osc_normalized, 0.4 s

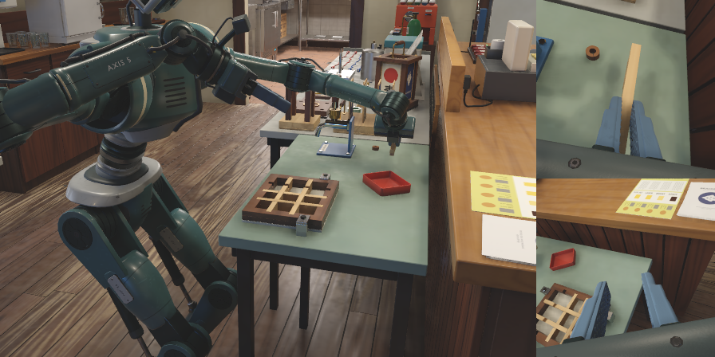R 417 -234 328, 74 42 -52, 50 -87 1, 36. L 602 435 65, 1 71 -70, 100 -2 -1, 11. Base. Camera 654 -1129 552, -26 89 -37, 96 28 0

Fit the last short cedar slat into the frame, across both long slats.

[0.000, 0.000, 0.000, 0.000, 0.000, 0.000, 0.35, -0.210, -0.320, 0.142, 0.002, -0.004, -0.385, 1.00, 0.000, 0.000, 0.000]
